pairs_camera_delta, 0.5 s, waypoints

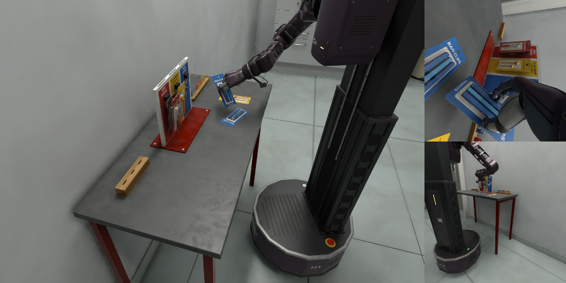R 57 -235 1206, -47 20 86, -78 37 -51, 37, tips 13 13 104, 20 63 105, 5 63 105, -9 36 47, -18 35 43. Base. Camera 1459, -1 -78 -62

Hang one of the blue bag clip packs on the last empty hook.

position x=-47 y=+17 z=-51 rotation rx=+19.3 ry=-30.6 rz=+3.9 grip=-15 thumb thumb_x=+0 thumb_y=+13 thumb_z=-2 index index_x=+0 index_y=-5 index_z=-1 middle middle_x=+0 middle_y=-7 middle_z=-2 ring ring_x=+0 ring_y=+0 ring_z=+0 little little_x=+0 little_y=+0 little_z=+0 | base forward=+0 left=+0 turn_left=+0.0
